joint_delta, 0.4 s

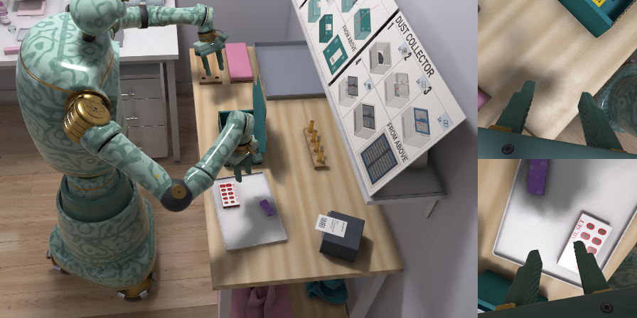R joints 66 37 -56 99 105 -133 146, 531 -233 110, 9 -10 -99, -75 -66 0, 37. L joints 47 54 -31 114 110 -109 17, 488 261 153, 19 -33 -92, -86 -50 0, 50. Torso joints 267. Base. Camera 323 -1259 1348, 12 66 -74, 99 -13 4

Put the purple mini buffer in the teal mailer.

R527459524313434542503504 B500500500
